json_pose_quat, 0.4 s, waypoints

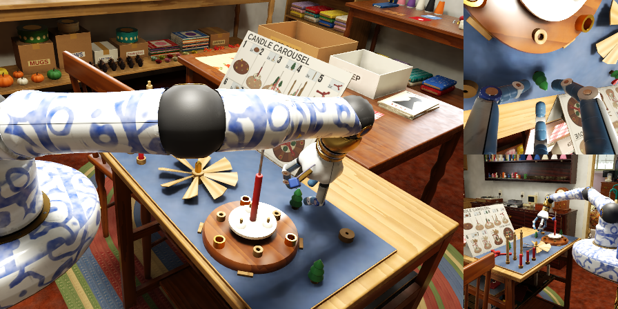R 642 -121 80, 11 39 -91, 24 88 41, 40, tips 0 -28 147, 24 14 147, -25 14 146. Base. Camera 82 -640 606, 48 70 -52, 85 -52 9
{"arm": {"position": [0.642, -0.121, 0.080], "rotation": [0.029, 0.130, 0.969, 0.206], "gripper": 0.040, "thumb": [0.000, -0.028, 0.147], "index": [0.024, 0.014, 0.147], "middle": [-0.025, 0.014, 0.146]}, "base": [0.000, 0.000, 0.000]}

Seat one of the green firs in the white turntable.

{"arm": {"position": [0.647, -0.106, 0.044], "rotation": [0.029, 0.132, 0.970, 0.204], "gripper": 0.039}, "base": [0.001, 0.000, 0.000]}
